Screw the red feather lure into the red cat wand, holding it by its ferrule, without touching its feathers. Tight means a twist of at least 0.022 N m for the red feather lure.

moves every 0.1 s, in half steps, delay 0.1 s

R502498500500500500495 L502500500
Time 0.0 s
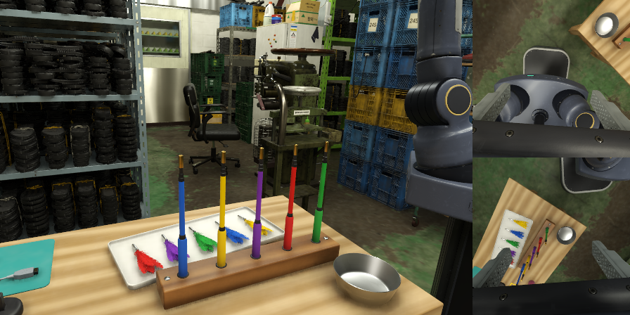C517 R564466416500600500588500453110e619438463 L632470370500600500412500547110e704437385

R490508498500506500500
R470522496498514498487
R451538491497522497500 L502498500
R435548488495530497489
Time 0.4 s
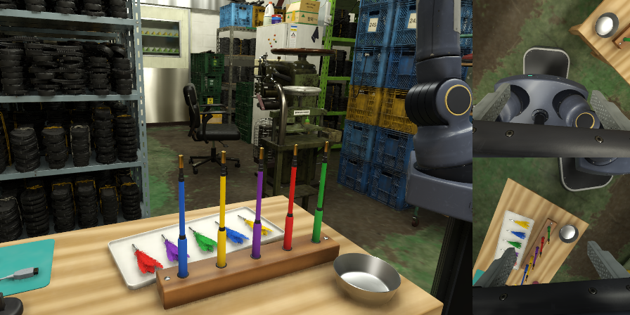C517 R560469415501600499585499447097e617438463 L632470370500600500412500547110e704437385

R423556485493536496500
R412562483493540496490
R406568482493544496500
R404570481491546496488
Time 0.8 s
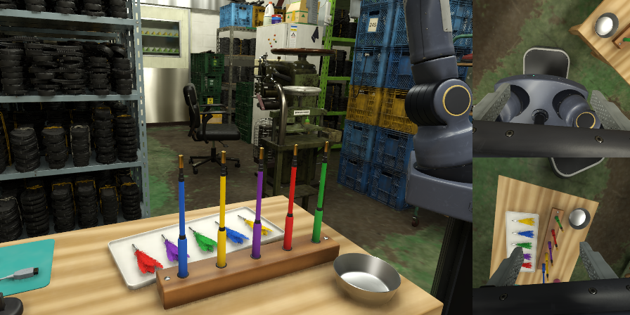C517 R542482412504600494567493426076e605439460 L632470370500600500412500547110e704437385

R402570481490548498500
R404566481490546498489
R404568479488548497500
R402568479488550499488
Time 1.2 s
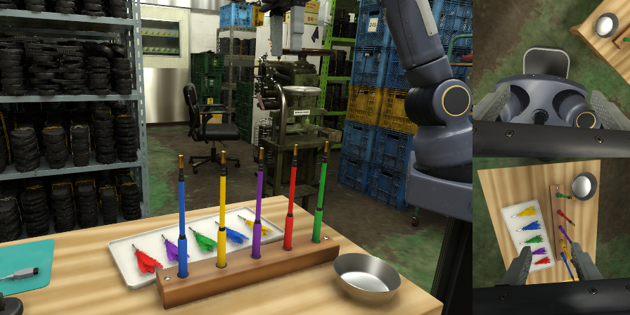C517 R521497407504599486538486408053e587444456 L632470370500600500412500547110e704437385

R400568480487552501500
R402566481485552501488
R402568481485552501500
R404570479485552503491e439550489
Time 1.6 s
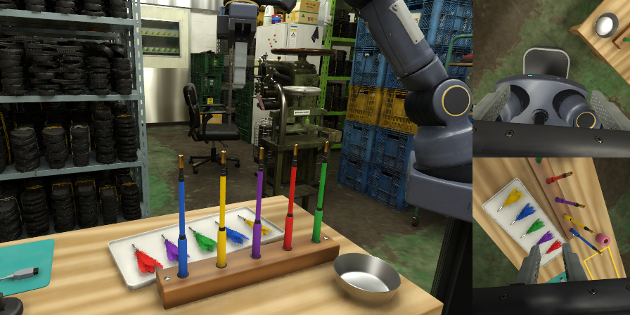C517 R499513402498597476500476403030e572453453 L632470370500600500412500547110e704437385

R408578480485552505500e445552490
R413584485487548505494
R419590487489542506500
R427592486490538506495
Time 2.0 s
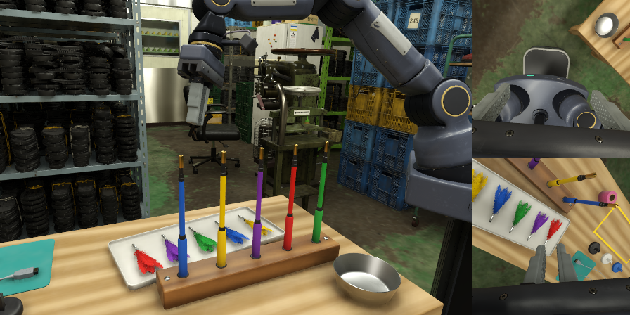C517 R479531398487594470466467412015e559465449 L632470370500600500412500547110e704437385

R433596488493536505500
R437598488493534505500
R439602491493532505500
R441606491495530505497
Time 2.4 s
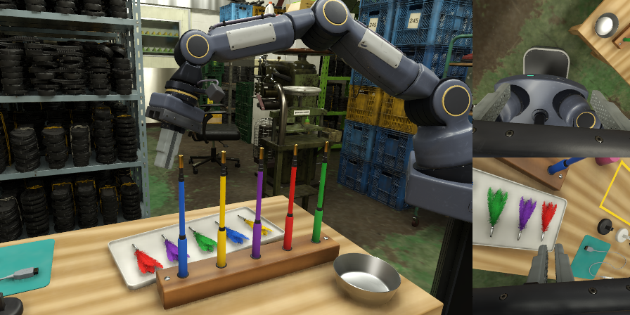C517 R464553396477592469445462426009e550478444 L632470370500600500412500547110e704437385

R447598491495526505500
R453596490495524505495
R459586493497522505500
R466570495499518504500
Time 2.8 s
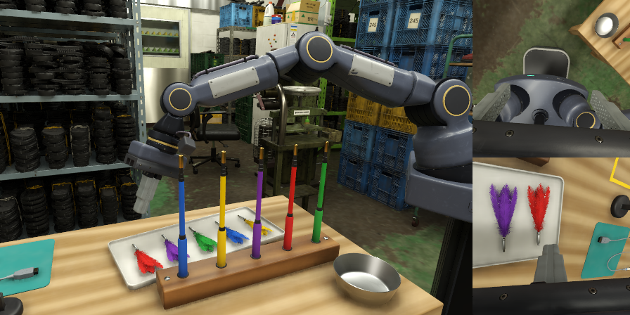C517 R453576394469591472433458439000e542497437 L632470370500600500412500547110e704437385

R474554496497512503500
R482542496497510503500
R490524498
hold
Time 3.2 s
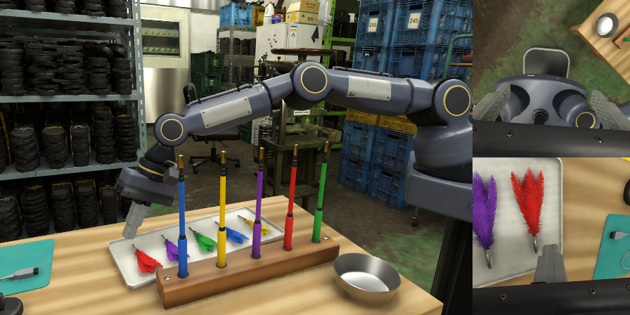C517 R447588393465590473428456446000e540512432 L632470370500600500412500547110e704437385

hold
hold
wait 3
R503494503
hold
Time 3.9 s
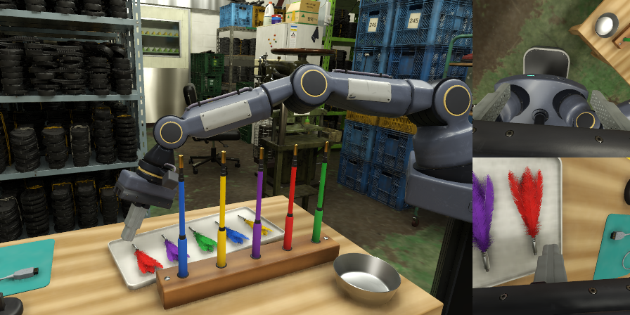C517 R447588393465590473428456446000e540513431 L632470370500600500412500547110e704437385

hold
hold
hold
R502502500
R500506500
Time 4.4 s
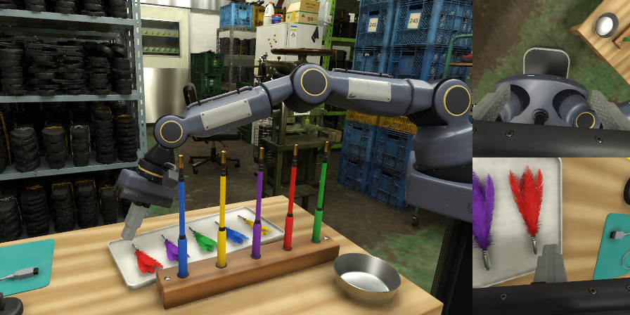C517 R447588393465590473428456446000e540513431 L632470370500600500412500547110e704437385

R500508500
R498506500
R498508500
R500508500
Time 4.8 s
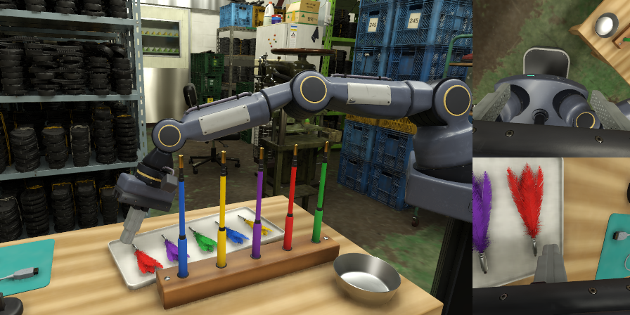C517 R446590393465590473428456446000e540517430 L632470370500600500412500547110e704437385

R502508500
R502506500
R502506500
R504506501
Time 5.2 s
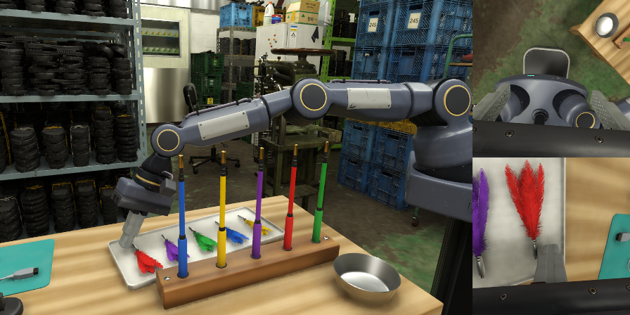C517 R446592393465590473428456446000e540520429 L632470370500600500412500547110e704437385

R504504501
R502502502
R502502502
R504502501
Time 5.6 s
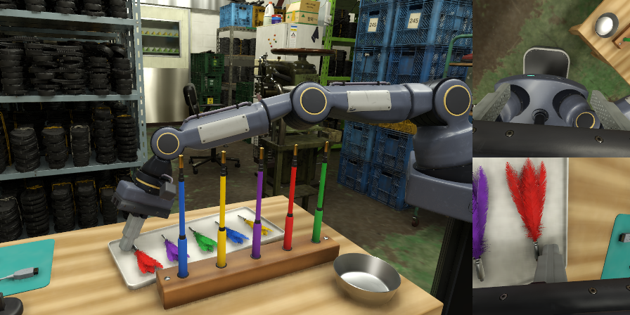C517 R446594393465590473428456446000e540522429 L632470370500600500412500547110e704437385

R504500501
R504502501
R504496501
hold
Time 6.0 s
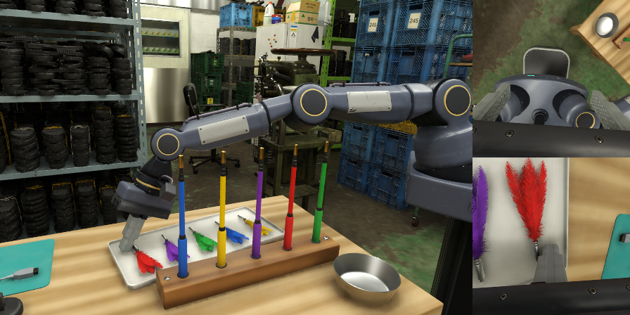C517 R446594393465590473428456446000e540523429 L632470370500600500412500547110e704437385

hold
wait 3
R504496501
hold
R504494501
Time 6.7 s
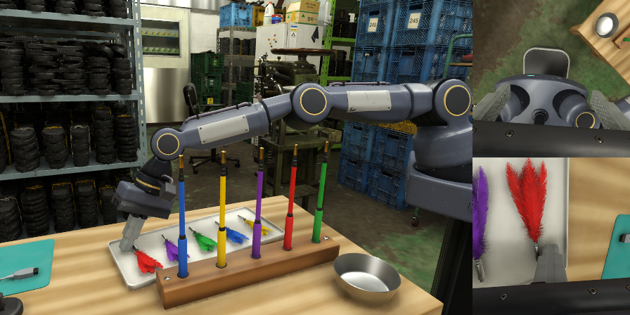C517 R446594393465590473428456446000e540523429 L632470370500600500412500547110e704437385

hold
hold
R504498501
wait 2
R505496503
R509496506
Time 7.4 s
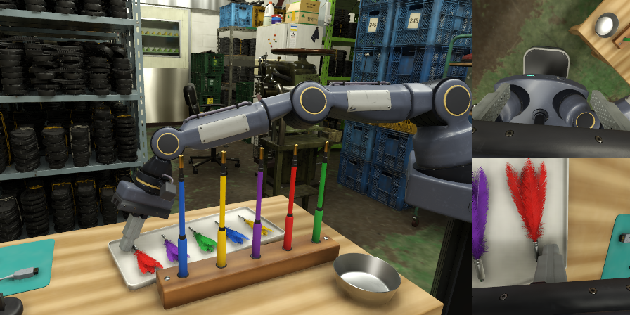C517 R446594393465590473428456446000e540521429 L632470370500600500412500547110e704437385

R512496509
R516498510
R516496510
R518496512
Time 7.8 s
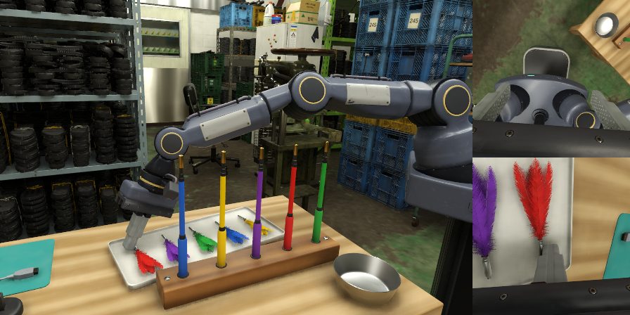C517 R448594394465590473428456446000e539516432 L632470370500600500412500547110e704437385

R518498512
R518498512
R518498512
R518498512
